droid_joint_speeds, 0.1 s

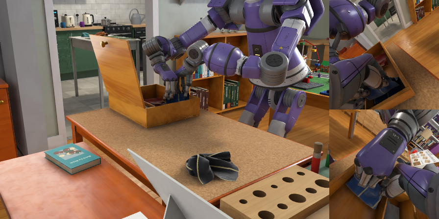R joints 66 33 -46 92 80 -78 -51, 480 -80 881, 0 0 -100, 0 100 0, 0, tips 15 37 125, 21 52 126, 4 52 126, -12 47 122. L joints 72 21 -65 102 67 -69 -23, 405 -80 881, 0 0 -100, 0 100 0, 0, tips 14 -36 125, 20 -51 126, 3 -50 126, -12 -47 122. Torso joints 454. Base. Camera 1254 1000 1239, -54 -78 -30, -82 57 -1

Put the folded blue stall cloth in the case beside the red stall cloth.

[-0.06, 0.08, 0.04, -0.03, 0.05, 0.02, -0.13, 1.00, 0.000, 0.000, 0.000, 0.000, 0.000, 0.000, 0.000, 0.000, 0.000, 0.000, 0.000, 0.000, -0.03, -0.12, -0.06, -0.13, -0.08, 0.07, -0.02, 1.00, 0.000, 0.000, 0.000, 0.000, 0.000, 0.000, 0.000, 0.000, 0.000, 0.000, 0.000, 0.000, 0.000, 0.000, 0.000, 0.00]
